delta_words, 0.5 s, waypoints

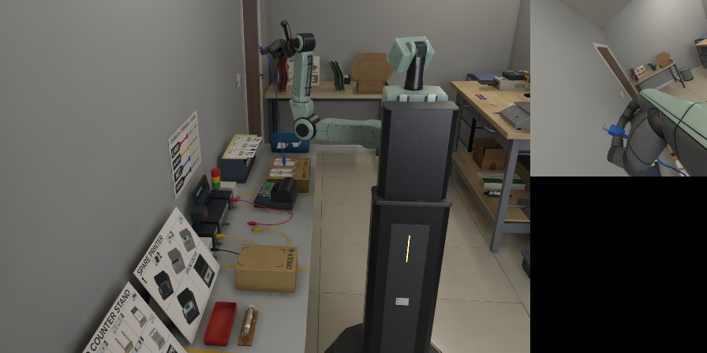R -22 316 2057, -88 34 32, 34 0 94, 4, tips 23 39 128, 25 69 130, 8 54 75, -14 52 67. Base. Camera 1059, -1 40 92, 100 3 0

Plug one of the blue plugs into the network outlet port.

R left 110 down 30 near 99 tipnear 3 ccw 3 tipright 9 close 3t501509496i501491496m500500500r500500500 B500500500
